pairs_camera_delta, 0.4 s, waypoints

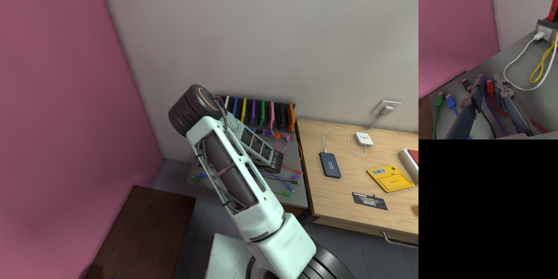R 32 77 786, -66 0 75, 59 -62 52, 23. Base. Camera 697, 0 -65 -76

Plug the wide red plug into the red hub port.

position x=-1 y=+12 z=+21 rotation rx=-0.5 ry=-0.2 rz=-0.4 | base forward=+0 left=+0 turn_left=+0.0
